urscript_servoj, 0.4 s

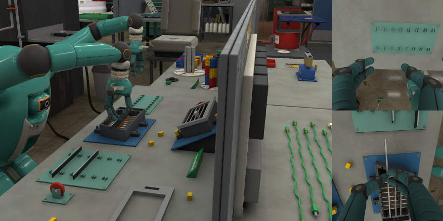R joints 134 56 -91 91 -65 88 62, 521 -101 92, -7 0 -100, -100 1 7, 0, tips 0 -7 145, 12 7 146, -12 7 146. L joints 118 105 -71 107 -70 102 -59, 435 400 143, 0 0 -100, -3 -100 0, 60, tips 0 39 145, 12 -38 147, -12 -38 147. Torso joints 372. Base. Camera 972 -1312 554, -21 92 -32, 97 22 0
servoj([2.3439, 0.9773, -1.5964, 1.5826, -1.1380, 1.5357, 1.0755]) # right
rq_move(255) # right
set_thumb([0.000, -0.007, 0.145]) # right
set_index([0.012, 0.007, 0.146]) # right
set_middle([-0.012, 0.007, 0.146]) # right
servoj([2.0561, 1.8242, -1.2326, 1.8719, -1.2214, 1.7769, -1.0323]) # left
rq_move(134) # left
set_thumb([0.000, 0.039, 0.145]) # left
set_index([0.012, -0.038, 0.147]) # left
set_middle([-0.012, -0.038, 0.147]) # left
set_torso([0.372])
set_base([0.000, 0.000, 0.0000])

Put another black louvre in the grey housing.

servoj([2.3230, 0.7836, -1.5803, 1.3939, -1.1208, 1.5463, 1.0805]) # right
set_thumb([0.000, 0.017, 0.130]) # right
set_index([0.012, -0.012, 0.136]) # right
set_middle([-0.012, -0.011, 0.136]) # right
servoj([2.0564, 1.8238, -1.2324, 1.8723, -1.2204, 1.7769, -1.0313]) # left
rq_move(133) # left
set_thumb([0.000, 0.039, 0.146]) # left
